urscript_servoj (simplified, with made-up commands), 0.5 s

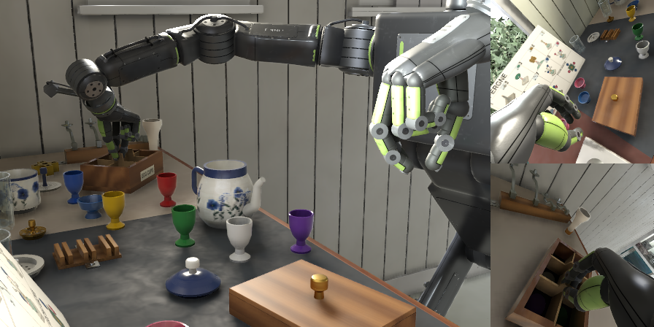R joints 100 48 -125 48 86 -108 140, 453 -572 74, -9 -8 -99, -81 -57 12, 0, tips 16 40 124, 25 52 125, 8 53 125, -10 43 56, -22 41 51. L joints 94 60 -72 92 98 -75 -8, 523 276 232, 0 0 -100, -76 65 0, 13, tips 15 -33 125, 24 -60 125, 6 -61 126, -10 -40 66, -21 -39 60. Torso joints 341. Base. Camera 982 597 363, -59 -77 -25, -79 61 -1
right: servoj([1.7450, 0.8328, -2.1863, 0.8438, 1.4982, -1.8905, 2.4400])
right: rq_move(255)
right: set_thumb([0.016, 0.040, 0.124])
right: set_index([0.025, 0.052, 0.125])
right: set_middle([0.008, 0.053, 0.125])
right: set_ring([-0.010, 0.043, 0.056])
right: set_little([-0.022, 0.041, 0.051])
left: servoj([1.6456, 1.0559, -1.2521, 1.6097, 1.7122, -1.3074, -0.1345])
left: rq_move(221)
left: set_thumb([0.015, -0.033, 0.125])
left: set_index([0.024, -0.060, 0.125])
left: set_middle([0.006, -0.061, 0.126])
left: set_ring([-0.010, -0.040, 0.066])
left: set_little([-0.021, -0.039, 0.060])
set_torso([0.341])
set_base([0.000, 0.000, 0.0000])

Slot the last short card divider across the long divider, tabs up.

right: servoj([1.7272, 0.8318, -2.1805, 0.8379, 1.4974, -1.8770, 2.4440])
right: set_thumb([0.017, 0.055, 0.117])
right: set_index([0.022, 0.045, 0.122])
right: set_middle([0.004, 0.046, 0.121])
right: set_ring([-0.011, 0.043, 0.056])
right: set_little([-0.021, 0.041, 0.052])
left: servoj([1.6459, 1.0527, -1.2527, 1.6060, 1.7115, -1.3082, -0.1349])
left: rq_move(220)
left: set_thumb([0.015, -0.032, 0.125])
left: set_index([0.024, -0.061, 0.125])
